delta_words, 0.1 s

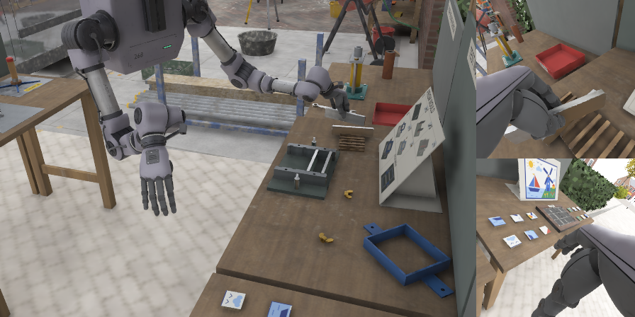R -198 678 979, 12 99 -7, 10 -9 -99, 96, tips 15 -12 123, 26 105 124, 5 106 125, -16 106 122, -40 102 103. L 409 780 1691, 30 93 -19, -54 1 -84, 4, tips 15 -38 123, 21 -57 126, 5 -57 123, -12 -57 121, -30 -56 109. Base. Camera 890, -1 50 87, 100 3 0

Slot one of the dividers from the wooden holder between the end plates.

R right 0 L left 25 up 4 near 30 cw 10 close 4t504473487i498521491m500504498r501502499l499500500
